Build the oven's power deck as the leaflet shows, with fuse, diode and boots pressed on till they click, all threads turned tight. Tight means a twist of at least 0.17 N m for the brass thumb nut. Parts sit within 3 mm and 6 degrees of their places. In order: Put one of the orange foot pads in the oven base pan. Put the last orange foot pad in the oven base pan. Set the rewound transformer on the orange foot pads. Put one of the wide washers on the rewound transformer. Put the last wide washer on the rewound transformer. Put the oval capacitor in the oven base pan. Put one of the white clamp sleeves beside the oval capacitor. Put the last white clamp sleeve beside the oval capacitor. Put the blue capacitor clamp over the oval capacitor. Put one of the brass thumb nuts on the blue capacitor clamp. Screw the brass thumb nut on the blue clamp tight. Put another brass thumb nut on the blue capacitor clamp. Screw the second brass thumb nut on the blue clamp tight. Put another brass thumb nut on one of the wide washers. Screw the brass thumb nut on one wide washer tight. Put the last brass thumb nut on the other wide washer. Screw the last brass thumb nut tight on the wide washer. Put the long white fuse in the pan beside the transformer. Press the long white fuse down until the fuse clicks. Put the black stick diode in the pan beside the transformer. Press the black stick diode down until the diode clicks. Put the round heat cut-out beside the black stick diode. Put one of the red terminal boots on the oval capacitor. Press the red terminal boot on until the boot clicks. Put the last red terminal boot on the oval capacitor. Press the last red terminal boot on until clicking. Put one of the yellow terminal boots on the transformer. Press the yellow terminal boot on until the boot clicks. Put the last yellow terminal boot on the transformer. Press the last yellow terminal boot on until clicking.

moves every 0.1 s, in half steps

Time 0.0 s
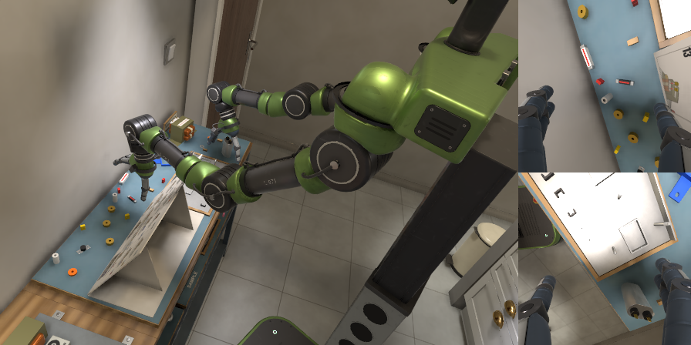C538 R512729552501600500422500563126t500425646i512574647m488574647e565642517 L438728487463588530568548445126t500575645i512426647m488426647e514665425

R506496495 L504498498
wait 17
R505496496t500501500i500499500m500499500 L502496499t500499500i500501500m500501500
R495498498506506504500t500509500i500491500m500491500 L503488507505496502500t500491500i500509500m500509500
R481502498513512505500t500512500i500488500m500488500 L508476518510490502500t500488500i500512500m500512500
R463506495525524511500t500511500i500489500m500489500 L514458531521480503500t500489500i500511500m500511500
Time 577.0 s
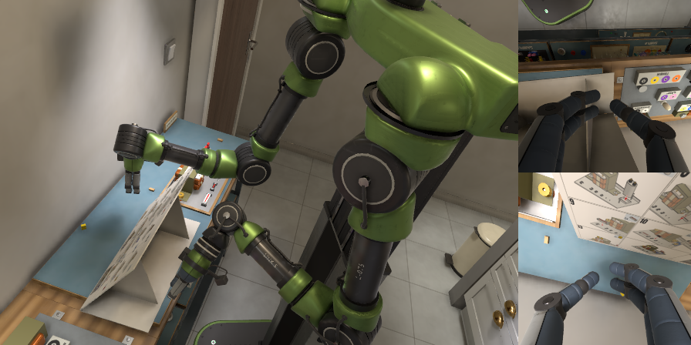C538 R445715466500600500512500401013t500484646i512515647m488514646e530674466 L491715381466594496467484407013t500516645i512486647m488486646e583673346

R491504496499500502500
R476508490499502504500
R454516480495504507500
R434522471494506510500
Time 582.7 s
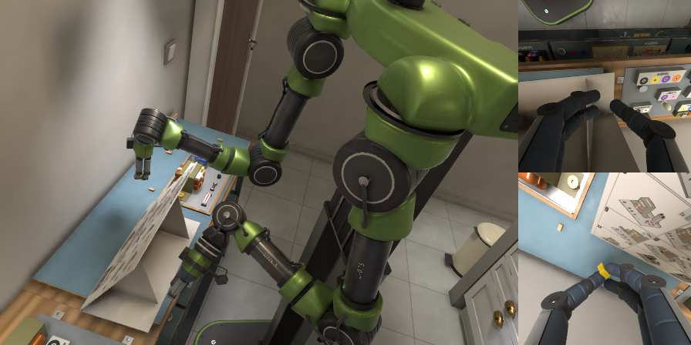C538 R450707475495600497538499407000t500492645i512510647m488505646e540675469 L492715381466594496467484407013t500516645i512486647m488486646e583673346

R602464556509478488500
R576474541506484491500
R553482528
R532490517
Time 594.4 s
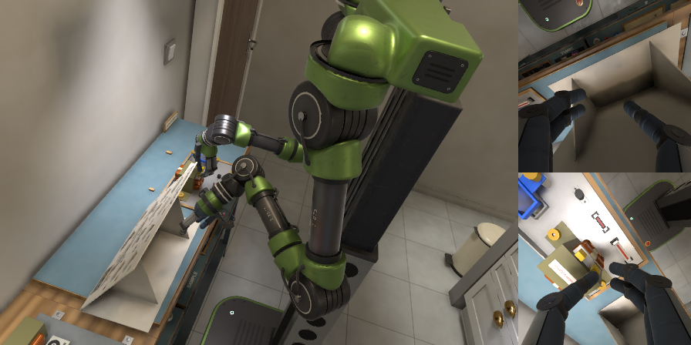C538 R495724509500600500568500427012t500485647i512514647m488514647e593675501 L496708427467594509435484426050t500534645i512467647m488467647e567669361

R532450506t500492498i500510500m500511500
R556444514t500481499i500518500m500519500 L510498488
R586442522 L504500496
R608440528
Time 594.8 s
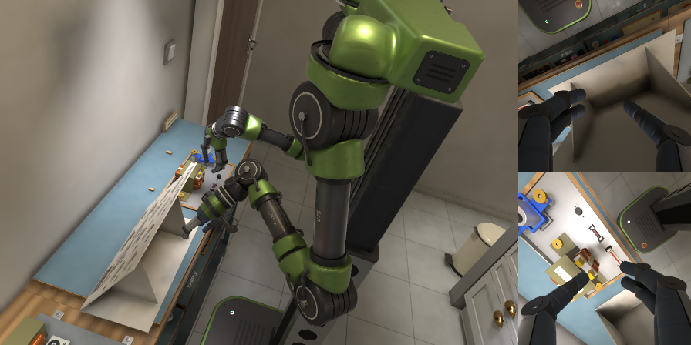C538 R503715511500600500568500427044t500469646i512530647m488531647e598673501 L497708424467594509435484425050t500534645i512467647m488467647e569667358

R610446528
R600454524
R576468516
R554478512
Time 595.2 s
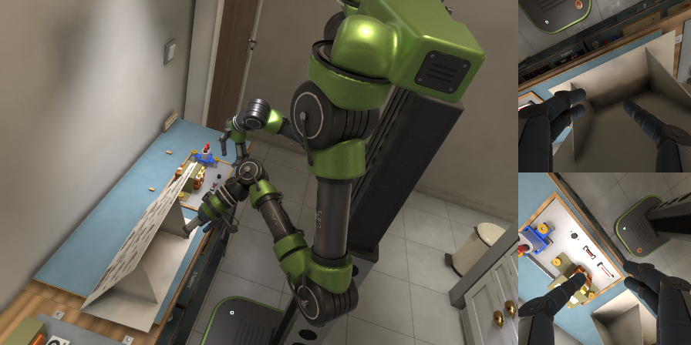C538 R518708515500600500568500427049t500466646i512532647m488533647e613669499 L498707424467594509435484425050t500534645i512467647m488467647e569667358

R530488506
R514494504
hold
hold
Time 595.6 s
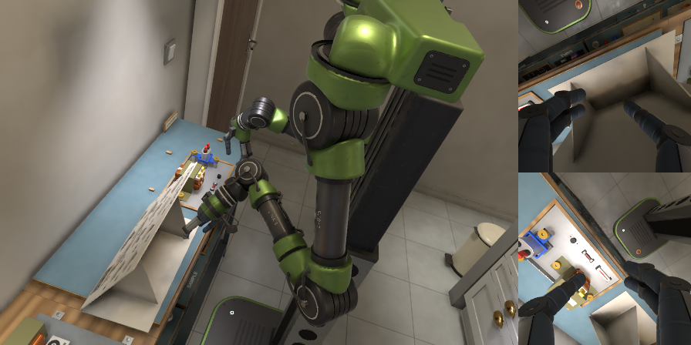C538 R521707516500600500568499427049t500466646i512533647m488533647e617667498 L497708424467594509435484425050t500534645i512467647m488467647e569667358

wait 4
R500502500 L500500502
hold
hold
R500500500
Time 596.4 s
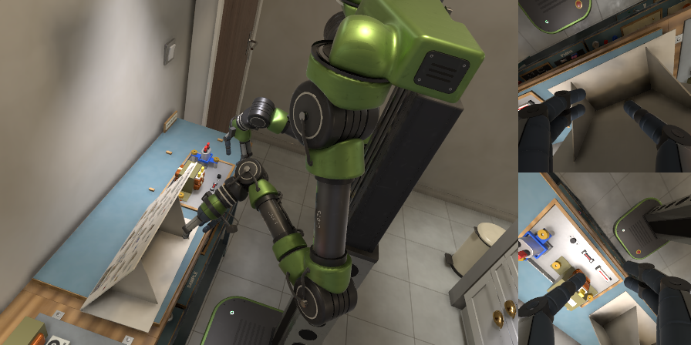C538 R521708516500600500568499427049t500466646i512533647m488533647e617667498 L498708424467594509435484425050t500534645i512467647m488467647e569667358

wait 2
R488506498t500509500i500491500m500491500
R472514494t500513500i500487500m500488500
R450526488t500513500i500487500m500487500
R428534482t500511500i500488500m500487500
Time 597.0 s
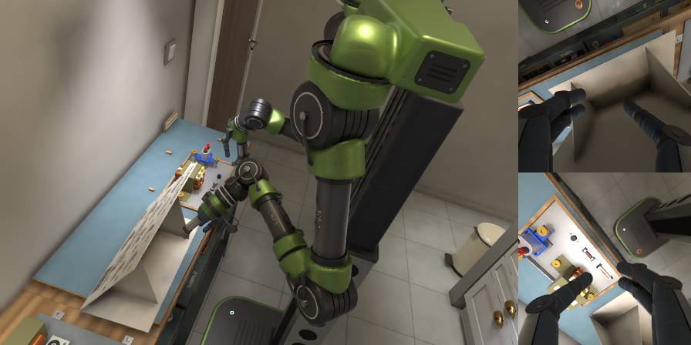C538 R518709515501600500568499427028t500477646i512522647m488523647e614668499 L498708424467594509435484425050t500534645i512467647m488467647e569667358

R406546476t500511496i500491497m500492497
R392554472t500504499i500496499m500497499
R396558474t500509497i500493498m500493498
R412554478500500502500t500518492i500485495m500485495
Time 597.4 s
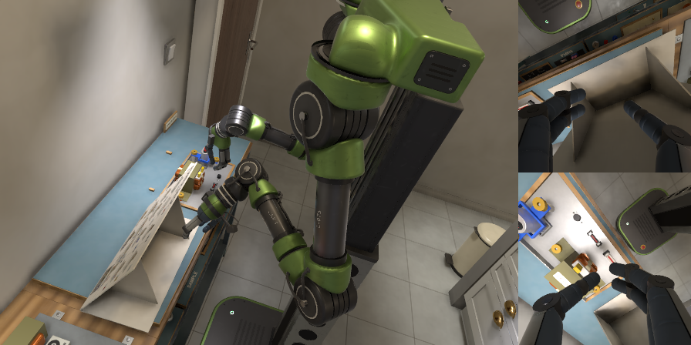C538 R503717511501600500568499427011t500486644i512514646m488515645e599673501 L497708424467594509435484425050t500534645i512467647m488467647e569667358

R440546484t500501500i500499500m500499500
R466536490t500493503i500505502m500504502
R486524496i500508503
hold
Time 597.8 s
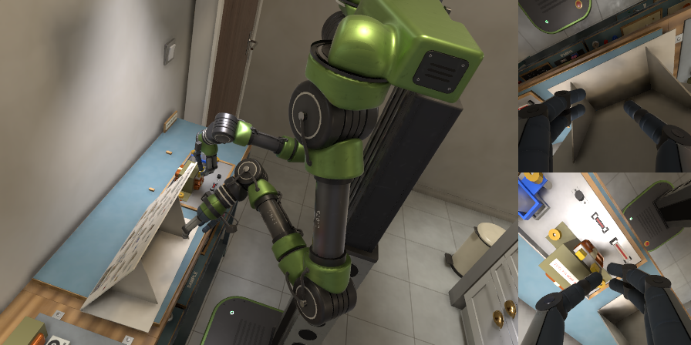C538 R495723509500600500568500427009t500487644i512513646m488513646e592675501 L497708424467594509435484425050t500534645i512467647m488467647e569667358

Rm500501501 L502500500
hold
R502500500
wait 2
R504504500
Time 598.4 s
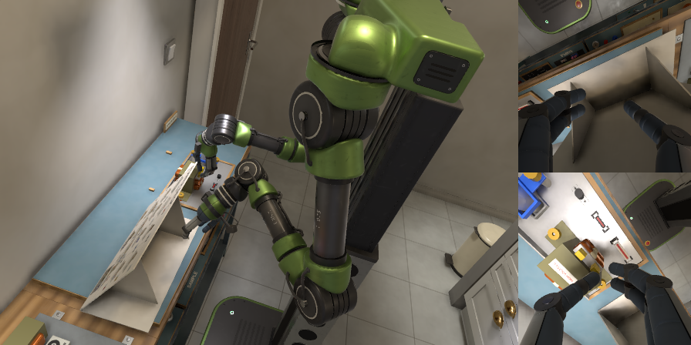C538 R495724509500600500568500427012t500485645i512514646m488514647e592675501 L497708424467594509435484425050t500534645i512467647m488467647e569667358

R508508500
R508510500
R506510500
R504512500
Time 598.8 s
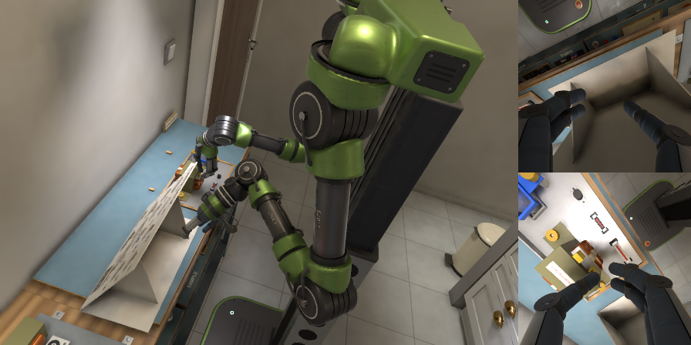C538 R495725509500600500568500427012t500485645i512514646m488514647e593675501 L497708424467594509435484425050t500534645i512467647m488467647e569667358

R504516500
R504518500
R506522498t500498501
R508526498
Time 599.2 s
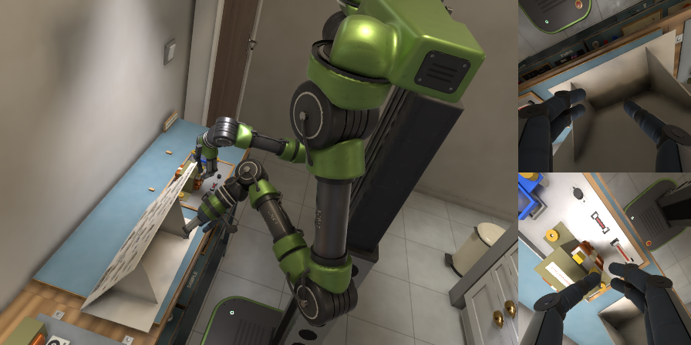C538 R495726509499600500568501427010t500486644i512514646m488514647e594674501 L498708424467594509435484425050t500534645i512467647m488467647e569667358

R508528498t500497502
R508530498
R508532498t500496503
hold
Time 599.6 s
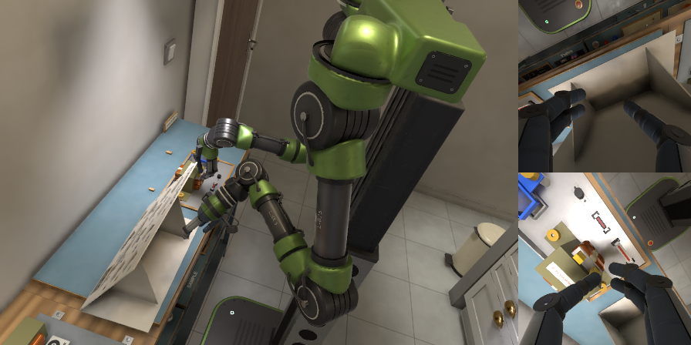C538 R495726509498600501568502427010t500487643i512514646m488514647e594674501 L498708424467594509435484425050t500534645i512467647m488467647e569667358

Rt500495504
Rt500494505
hold
Rt500493505
Rt500492505
hold
R508536498t500491505
R508538498
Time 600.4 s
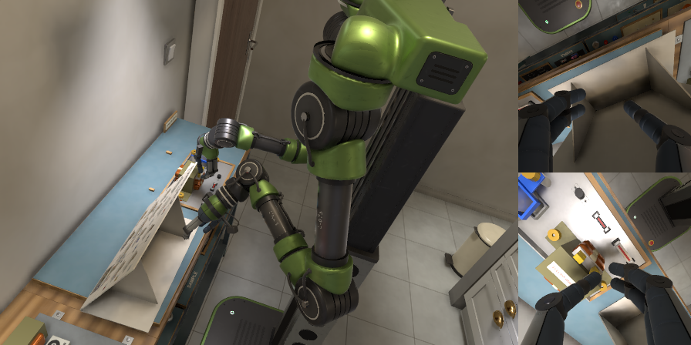C538 R495726509497600502568504427010t500487645i512514646m488514647e594674501 L498708424467594509435484425050t500534645i512467647m488467647e569667358

Rt500490505
hold
R506528498t500489505
R504516498
R502506500t500489504
R500500502t500489504
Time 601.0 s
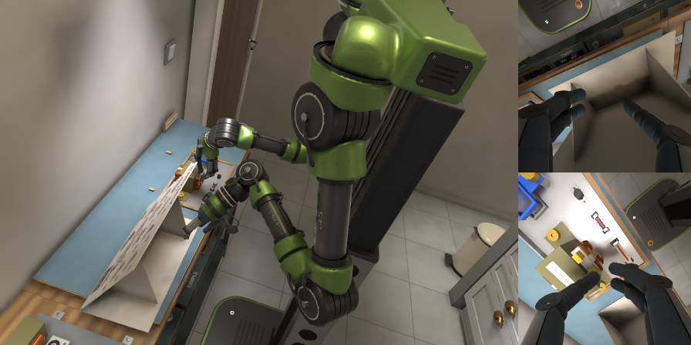C538 R496726509498600501568503427012t500485646i512514646m488514647e594674501 L498708424467594509435484425050t500534645i512467647m488467647e569667358

R498494502t500490503
R500486502
R502474502
R508462504t500498499i500503500m500503500
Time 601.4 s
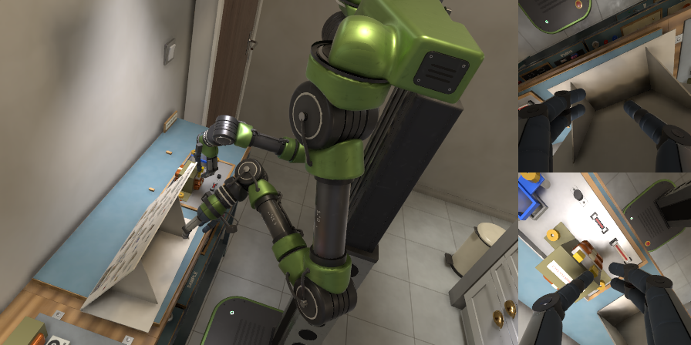C538 R495724509500600500568500427021t500476649i512514646m488514647e593675501 L497708424467594509435484425050t500534645i512467647m488467647e569667358

R530450508t500496497i500512500m500511500
R556444514t500490497i500519501m500518500
R586442520
R606442526i500510500
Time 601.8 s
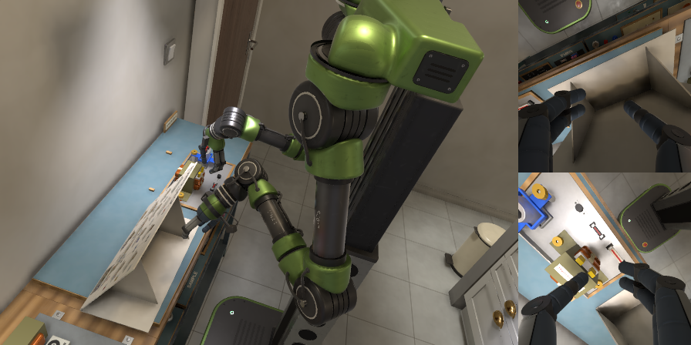C538 R502716511500600500568500427044t500468646i512529647m488529647e599673501 L497708424467594509435484425050t500534645i512467647m488467647e569667358

R608448526t500498499
R598456524
R574468518
R552478514
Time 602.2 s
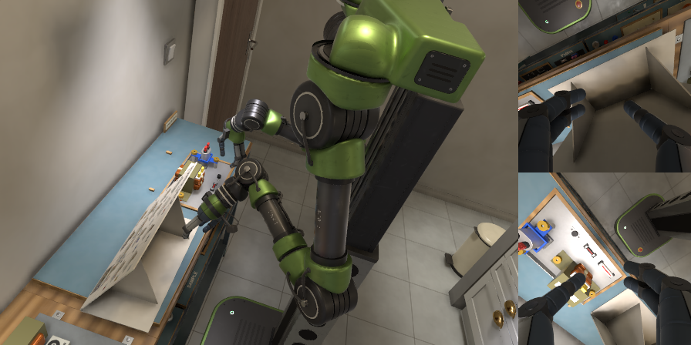C538 R517709515500600500568500427049t500466645i512533647m488533647e614668499 L498708424467594509435484425050t500534645i512467647m488467647e569667358

R530488508
hold
hold
hold
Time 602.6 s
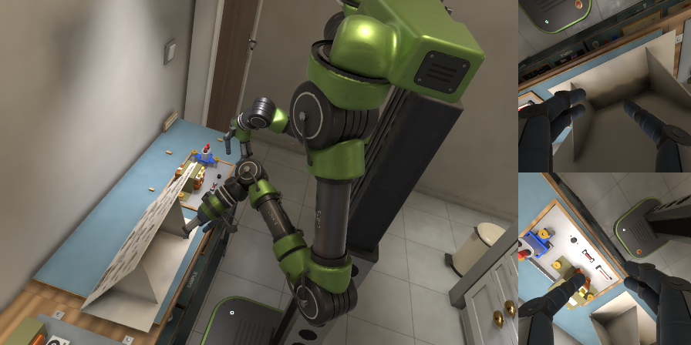C538 R521707516500600500568500427049t500466645i512533647m488533647e617667498 L497708424467594509435484425050t500534645i512467647m488467647e569667358

hold
hold
hold
hold
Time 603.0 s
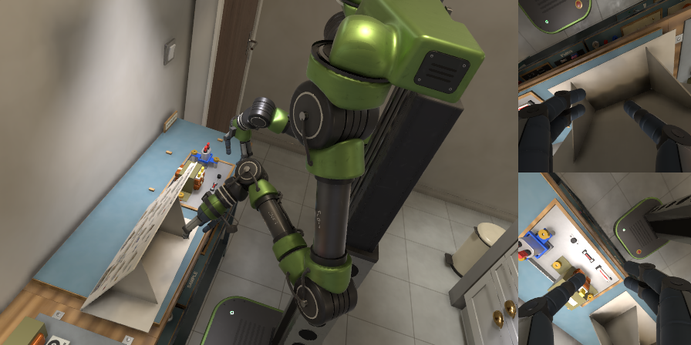C538 R521707516500600500568500427049t500466645i512533647m488533647e617667498 L497708424467594509435484425050t500534645i512467647m488467647e569667358

hold
hold
hold
hold
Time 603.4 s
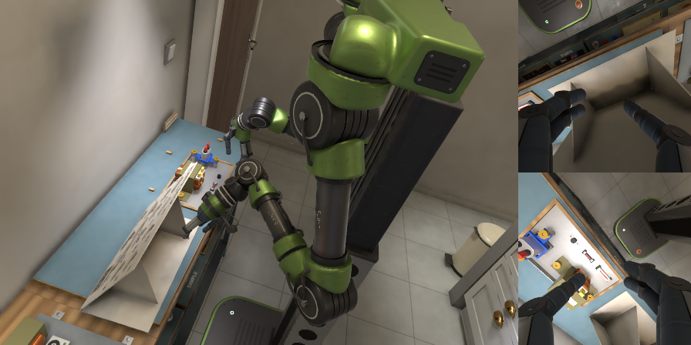C538 R521707516500600500568500427049t500466645i512533647m488533647e617667498 L497708424467594509435484425050t500534645i512467647m488467647e569667358

done
